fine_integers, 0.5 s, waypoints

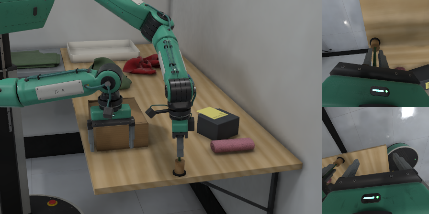R 605 31 906, 1 1 -100, -52 -85 -1, 104. L 681 246 841, 2 5 -100, -70 71 2, 20. Base. Camera 1554 -706 1523, -66 65 -38, 70 72 2
60548,3141,90577,-30116,8484,-68,10378,68106,24637,84108,-11741,28686,564,1959,0,0,0

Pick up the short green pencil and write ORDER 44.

60560,3137,90580,-30115,8484,-55,10378,68139,24615,83212,-11743,28685,560,1959,16,-3,0
